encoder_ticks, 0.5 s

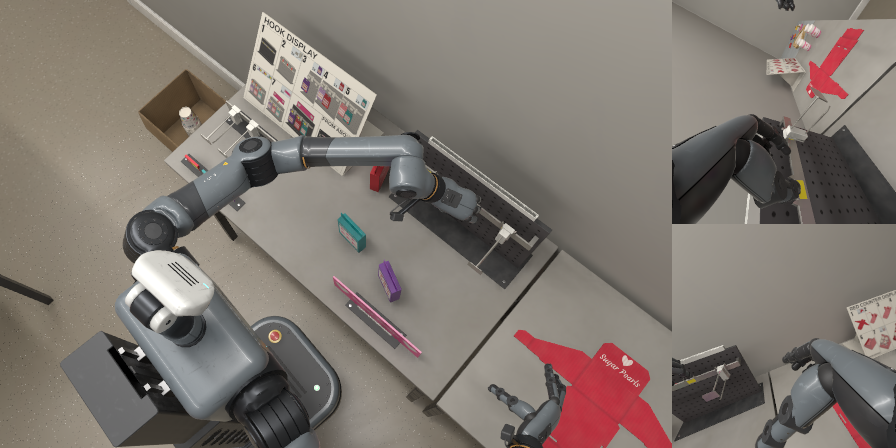R joints -15 54 40 94 -83 68 -161, 481 -472 360, 32 71 -63, 91 -42 -2, 96, tips 17 -13 122, 29 106 123, 6 107 125, -18 107 121. L joints 70 23 -48 64 -118 51 148, 682 -115 299, 46 5 -89, -31 95 -11, 22, tips 17 -20 124, 26 -73 125, 6 -44 75, -13 -40 66. Torso joints 695. Base. Camera 176 -340 1584, 19 29 -94, 76 -65 -5
1873,2665,2506,3119,1100,2821,215,96,17,-13,122,29,106,123,6,107,125,-18,107,121,2847,2309,1497,2778,707,2630,3727,22,17,-20,124,26,-73,125,6,-44,75,-13,-40,66,695,0,0,2048

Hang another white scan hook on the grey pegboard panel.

1873,2665,2507,3119,1100,2821,215,96,17,-13,122,29,106,124,6,107,125,-18,107,121,2701,2502,1568,2945,855,2666,3592,22,17,-19,124,26,-73,125,6,-44,75,-13,-40,66,695,0,0,2048
